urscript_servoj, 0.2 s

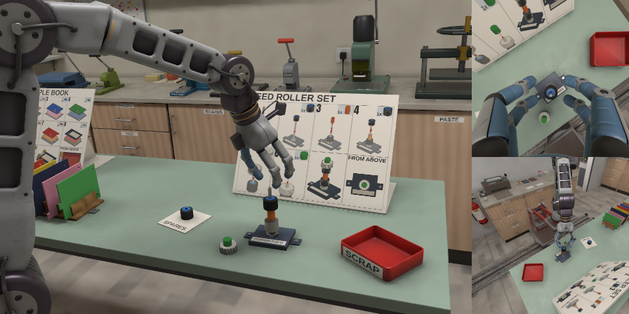R joints 35 9 106 0 43 90, 771 -316 162, 30 -21 -93, -57 -82 0, 42, tips 19 -29 146, 18 29 146, -18 30 146, -18 -30 147. Torso joints 279. Camera -91 -617 552, 85 38 -35, 38 -92 -8
servoj([0.6061, 0.1586, 1.8577, -0.0062, 0.7548, 1.5746])
rq_move(169)
set_thumb([0.019, -0.029, 0.146])
set_index([0.018, 0.029, 0.146])
set_middle([-0.018, 0.030, 0.146])
set_ring([-0.018, -0.030, 0.147])
set_torso([0.279])

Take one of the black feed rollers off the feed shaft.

servoj([0.6072, 0.1930, 1.9021, -0.0065, 0.6728, 1.5732])
